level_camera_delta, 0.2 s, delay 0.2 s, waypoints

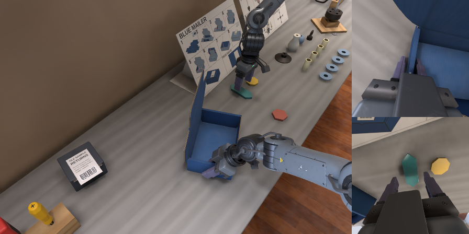R 288 776 876, 0 100 0, 69 0 72, 70. L 105 806 464, -53 84 13, 25 0 97, 28. Base. Camera 1625, -1 75 66, 100 1 0

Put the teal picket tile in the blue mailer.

R500514500501499500500 L516474496500500500500 B500500500
